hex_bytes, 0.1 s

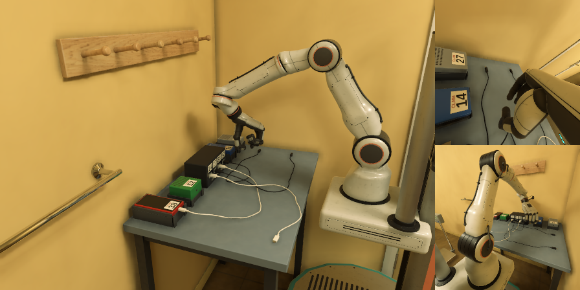R 127 539 1338, 0 100 -1, 91 0 42, 9, tips 24 45 155, 25 88 156, 9 62 105, -14 57 94, -30 56 85. Base. Camera 620, -1 36 93, 100 2 0

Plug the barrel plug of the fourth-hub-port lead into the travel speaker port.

8B98B980A7FF7FD8E7EE6800800800800800800800800800800800800800800800800800800
